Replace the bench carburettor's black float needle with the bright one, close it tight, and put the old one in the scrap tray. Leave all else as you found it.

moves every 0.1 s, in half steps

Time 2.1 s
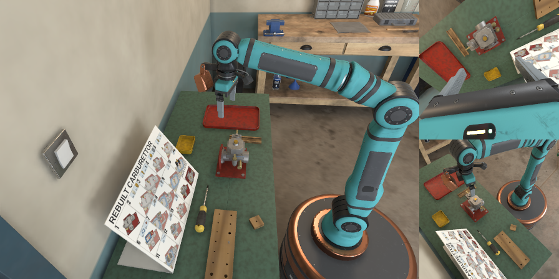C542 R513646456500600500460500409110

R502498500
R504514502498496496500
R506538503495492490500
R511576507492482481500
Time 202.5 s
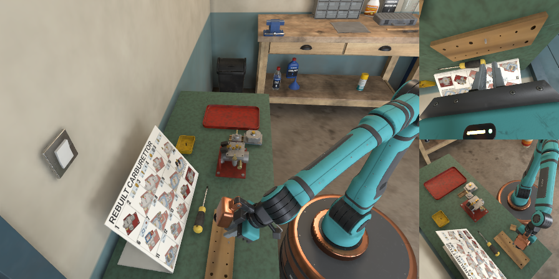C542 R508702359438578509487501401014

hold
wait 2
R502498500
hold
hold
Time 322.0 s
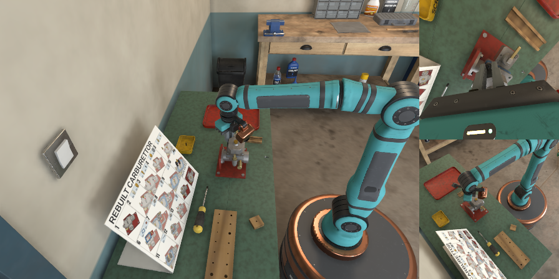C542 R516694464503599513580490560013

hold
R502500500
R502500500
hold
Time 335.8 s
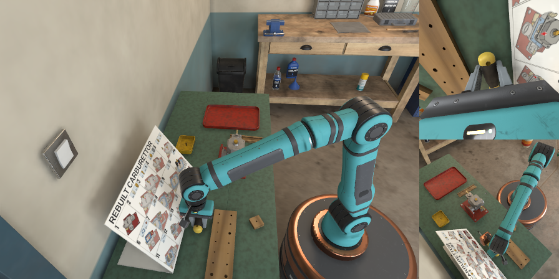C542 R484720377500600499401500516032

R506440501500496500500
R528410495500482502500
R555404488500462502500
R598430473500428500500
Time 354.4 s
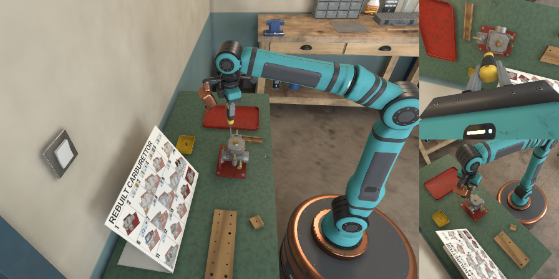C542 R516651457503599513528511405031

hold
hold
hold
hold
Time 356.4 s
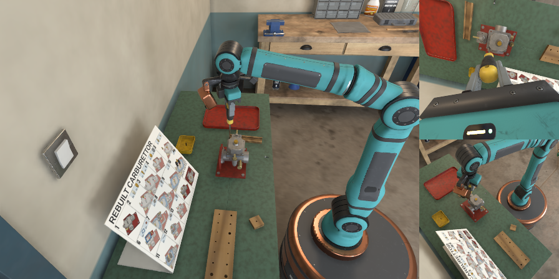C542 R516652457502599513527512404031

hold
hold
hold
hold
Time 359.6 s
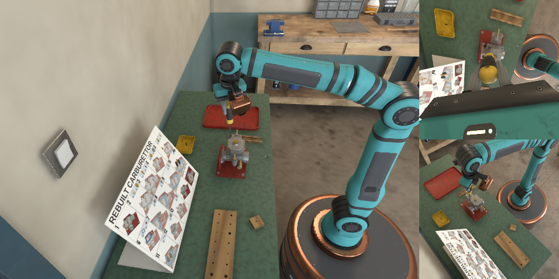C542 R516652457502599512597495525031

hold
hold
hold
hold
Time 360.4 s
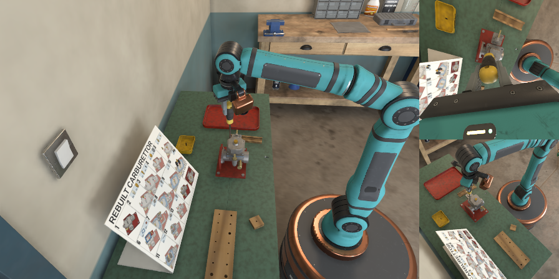C542 R516652457502599512592493538031

R500502500500466496500
R500502502500466496500
R502500502500466496500
R502500500500468496500
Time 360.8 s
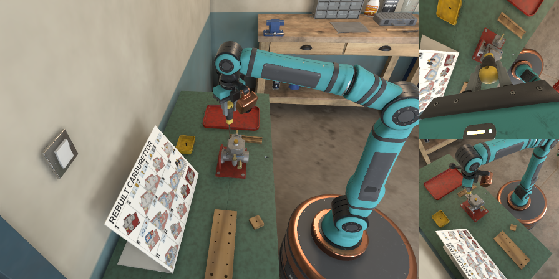C542 R515652457502599513583491556031

R502500500500478498500
hold
hold
hold
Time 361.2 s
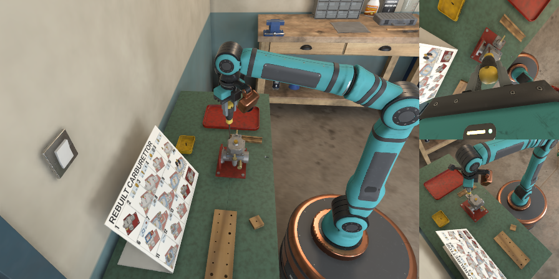C542 R515652457502599513578491562031

R502500500500500500500
hold
hold
hold
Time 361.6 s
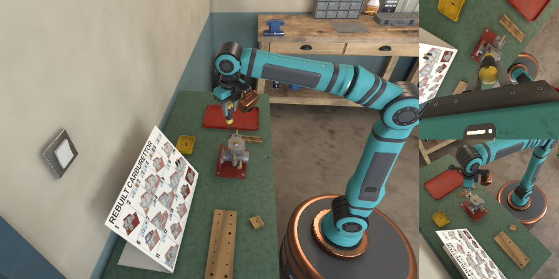C542 R515652457502599513578490562031

hold
hold
hold
hold
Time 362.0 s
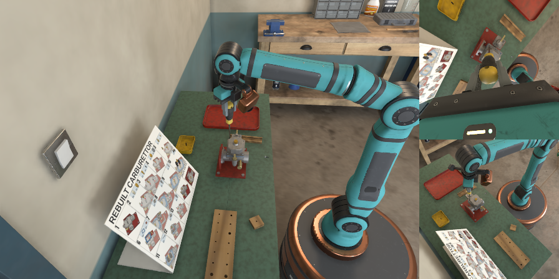C542 R515652457502599513578491562031

hold
hold
hold
hold
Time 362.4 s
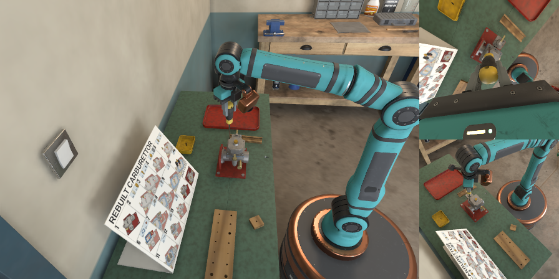C542 R515652457502599513578491562031

hold
hold
hold
hold
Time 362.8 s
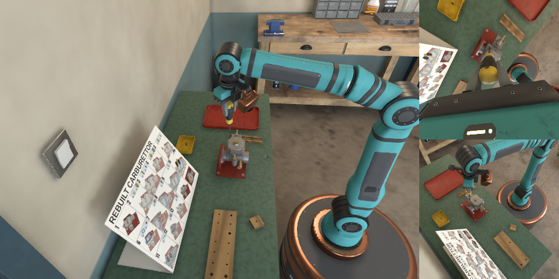C542 R515653457502599513578491562031

hold
hold
hold
hold
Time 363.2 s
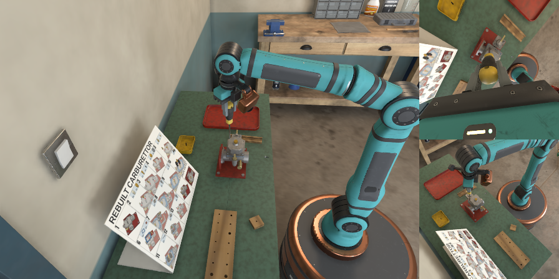C542 R515653457502599513578491562031

R502498500500486498500
R502500500500472496500
R502500500499460494500
R502500500499458494500
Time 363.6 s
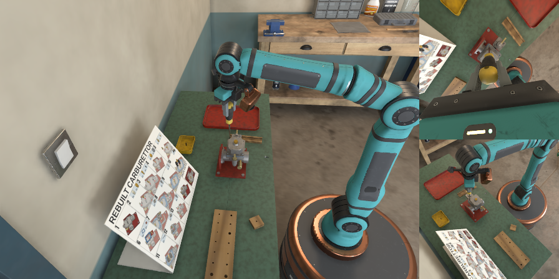C542 R515653457502599513567489573031

R502500498499458494500
R502500498500462496500
R502500498498474496500
R502500500498486498500
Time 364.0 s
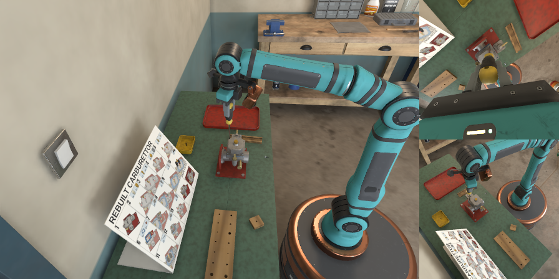C542 R515653457502599513550488586031

hold
hold
hold
hold
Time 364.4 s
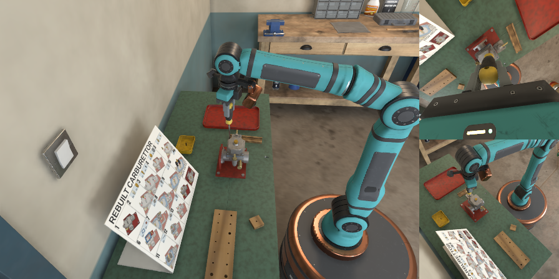C542 R515653457502599512549488586031

R502492500
R502488498
R502486498
hold
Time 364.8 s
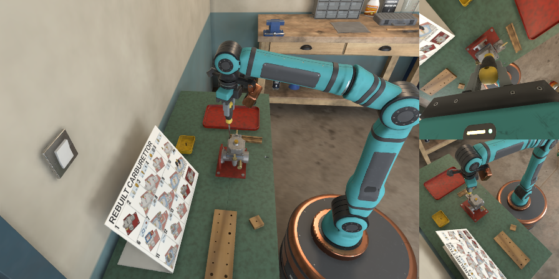C542 R515652457502599512549488586031

hold
hold
hold
hold
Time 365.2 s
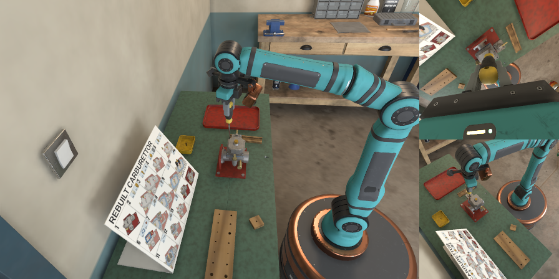C542 R515651457502599512549488586031

hold
hold
hold
hold
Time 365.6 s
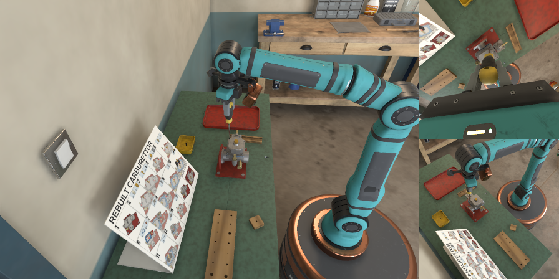C542 R515651457502599512549488586031

R504492500500530504500
R504486500501562508500
R504478500503594512500
R504476500503606514500
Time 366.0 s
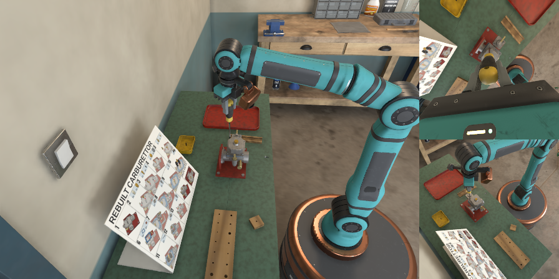C542 R515649457502599513578490562031

R504476500503604514500
R506480499501592512500
R504486500501562508500
hold
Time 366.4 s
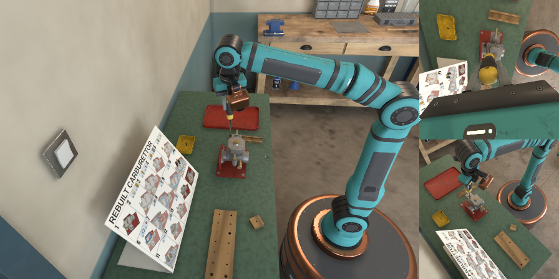C542 R516646457502599512599496516031

R502496500500508502500
hold
hold
hold
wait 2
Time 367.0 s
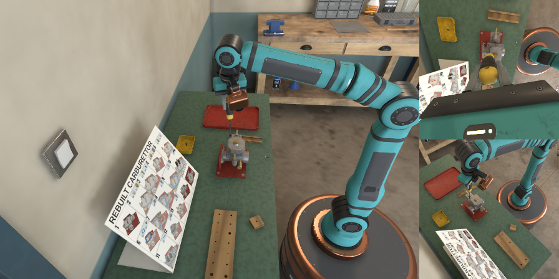C542 R516646457502599512599496515031

R506506503498514504500
R511516507499528508500
R511522507499536508500
R509522505501532506500
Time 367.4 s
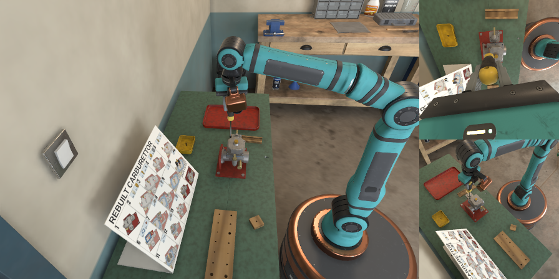C542 R517649458500599512600499502031

R504518504500520502500
R502514502
hold
hold
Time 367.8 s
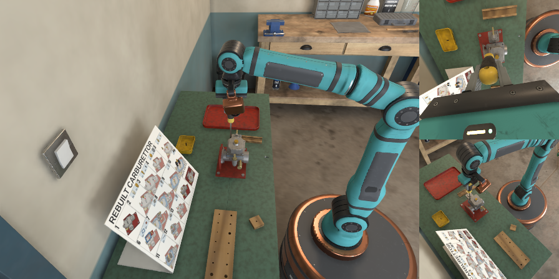C542 R517652458501599512600500493031

hold
R502500502
R502504502500502502500
R502504502500506502500
R502504500500514502500
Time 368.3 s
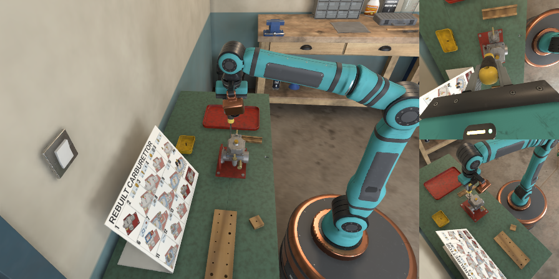C542 R517653458500599512600501491031

R502502500500532504500
R502502500501552506500
R502502500499566508500
R502502500499570508500
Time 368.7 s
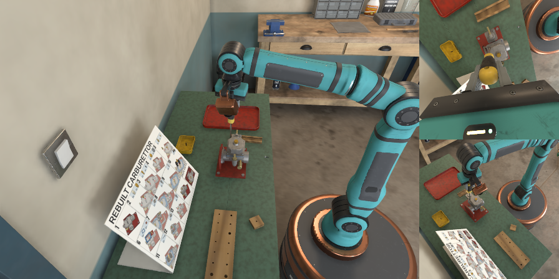C542 R517653458500599512592504462031

R502502500499570508500
R502502500501572508500
R502502500501572510500
R502502500501572510500
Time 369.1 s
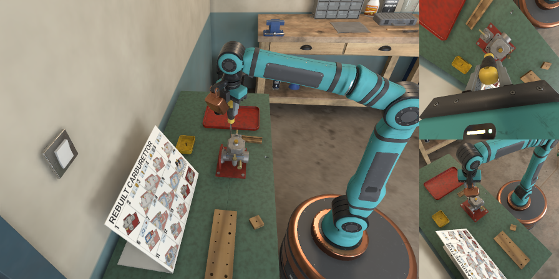C542 R517653458500599512567508427031

R502500500501570510500
R502500500501570508500
R502500500501570508500
R504500500501572508500
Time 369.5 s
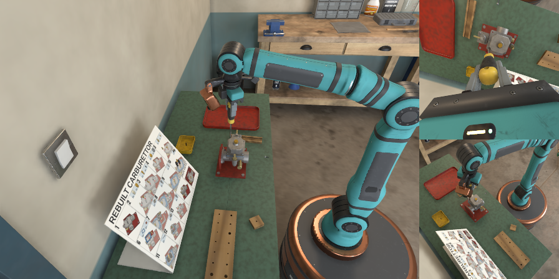C542 R517653458501599512530511405031

R504500500501572510500
R502500500501572510500
R502500500501570508500
R502498500499572508500
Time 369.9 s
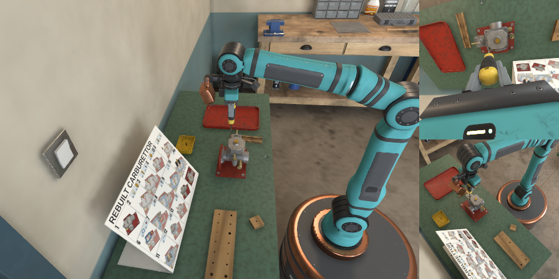C542 R517653458500599512488512401031

R502498500499572508500
R502498500501570508500
R502498498501548506500
hold
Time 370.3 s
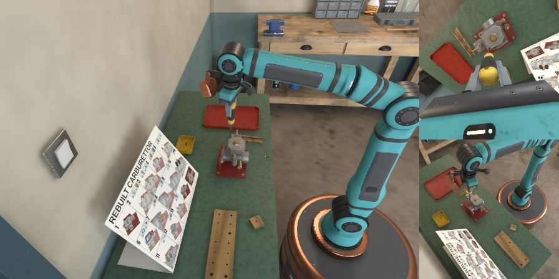C542 R517653458501599512453511412031

hold
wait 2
R502496500498502502500
hold
hold
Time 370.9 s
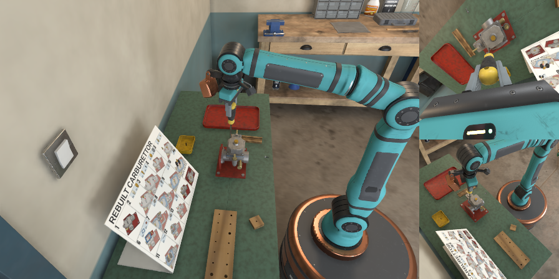C542 R517653458501599512452510413031

R502498500500502502500
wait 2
R500498500500530504500
R498500500499560508500
R498500500499582512500
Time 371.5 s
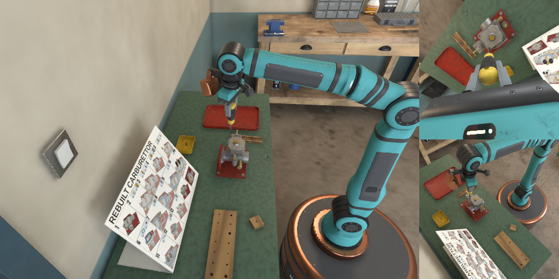C542 R517653458501599512439510421031

R500500500501586512500
R500500500501588512500
R500500500501586512500
R502500502499586510500
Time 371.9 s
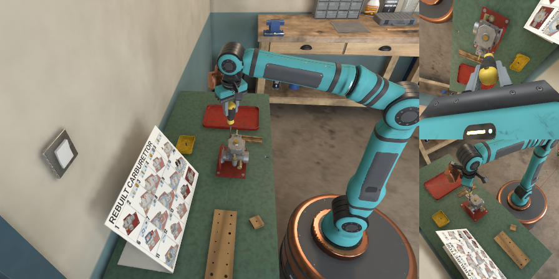C542 R517653458501599512408505461031

R500500500499586512500
R500500500501586512500
R500500500501588512500
R502500500501588512500
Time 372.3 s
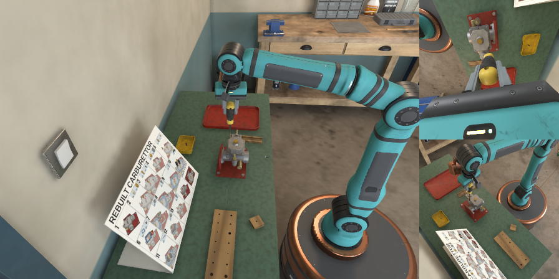C542 R516653458500599512401498512031

R504500500499586510500
R502500500499586512500
R500500500499586512500
R500500500499588512500
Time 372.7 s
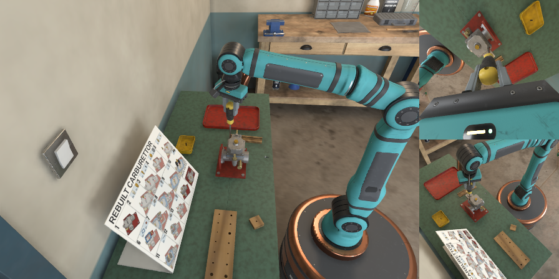C542 R516653458500599512420493560031

R502500500499582510500
R502500500499558506500
hold
hold
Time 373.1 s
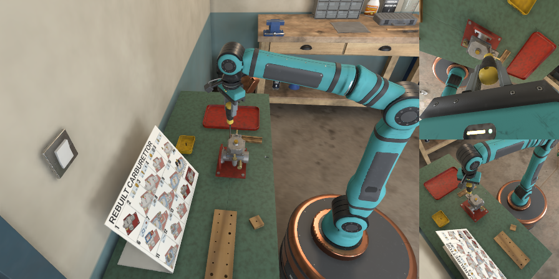C542 R516653458500599512448490585031

hold
hold
R502500500500478498500
R500500502500454496500
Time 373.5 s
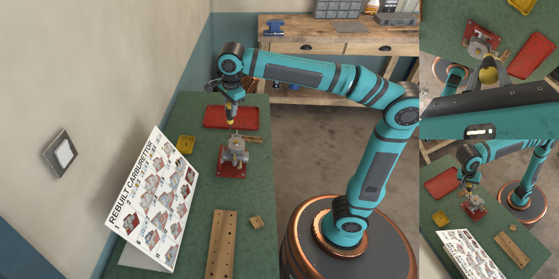C542 R516653458500599512443491582031

R500500502499430492500
R502500502499418492500
R502500500501410490500
R506500501503406488500
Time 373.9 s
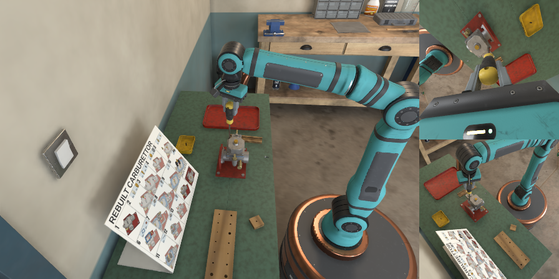C542 R516653459499599511412494546031

R504500500503406488500
R504500502501404488500
R502500500501406490500
R502500500501408490500
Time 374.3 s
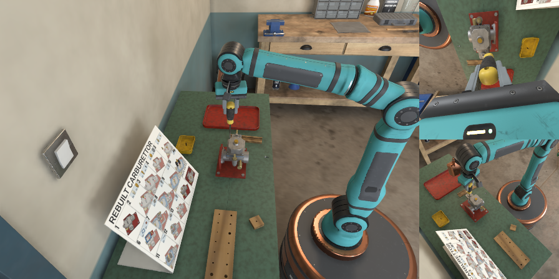C542 R516653458499599511400500492031

R502500500501408490500
R504500502503406488500
R504500502501406488500
R502500502501408490500
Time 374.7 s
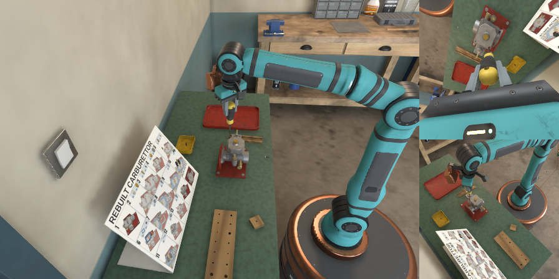C542 R516653458499599511419506442031

R506500501501404488500
R504500502503406488500
R504500502503404488500
R504500500503408488500
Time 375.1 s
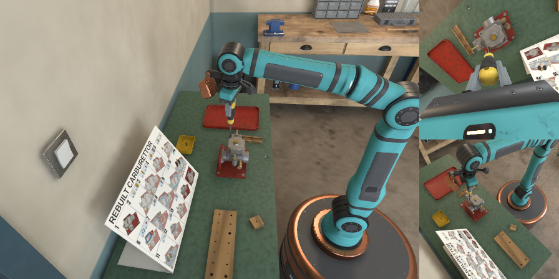C542 R516653459499599511464510407031

R504500500501408488500
R504500502501408488500
R504500502501406488500
R504500502501408488500
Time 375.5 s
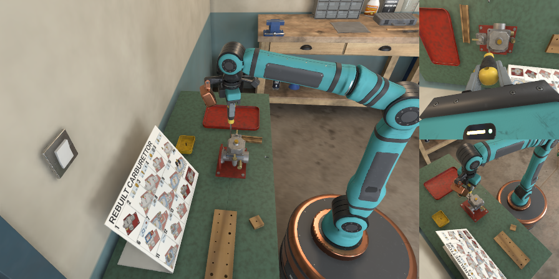C542 R516653459500599511512511401031

R502500502501408490500
R504500502501408488500
R504500502501408488500
R502500502503406488500
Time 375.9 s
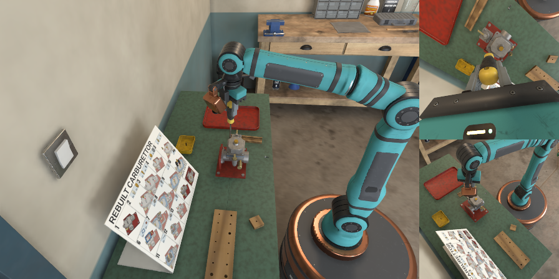C542 R517653459500599511568508427032

R502500502501408488500
R502498502501408490500
R504498502501408490500
R504498502503406488500
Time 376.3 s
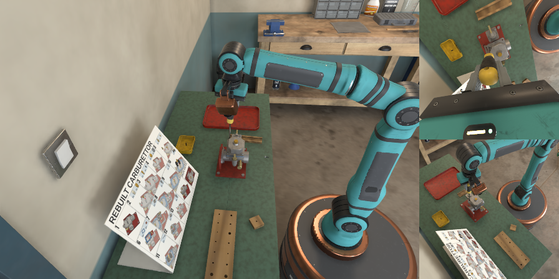C542 R516654459499599511597504474031

R502498502503408488500
R500500500503414490500
R502498500501440494500
R506498501503468494500
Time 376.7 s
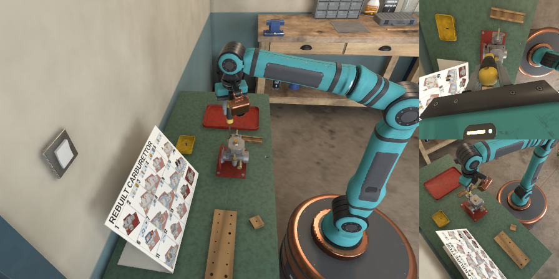C542 R516654459499599510598499519031

hold
R504498502
hold
hold
R504496502502508500500
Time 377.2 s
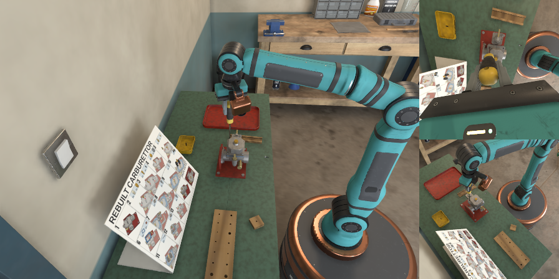C542 R516654459499599511598499522031

R504494502502514500500
R504490500502514500500
R502486502502504498500
R499482506495480492500
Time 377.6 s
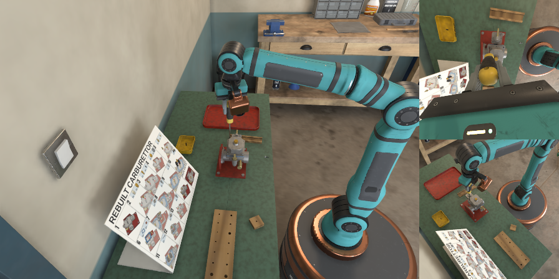C542 R516653459499599511599499515031

R496482517488456485500
R491484525482438482500
R487488530478438482500
R485496528478452484500
